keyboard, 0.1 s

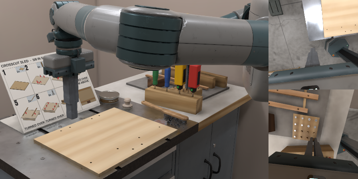R 276 542 1647, 0 100 0, 72 0 -69, 6. L -163 366 868, 0 100 0, 66 0 75, 0. Base. Camera 624, 0 32 95, 100 -1 0

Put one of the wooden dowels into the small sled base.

R> r14 w1 x6
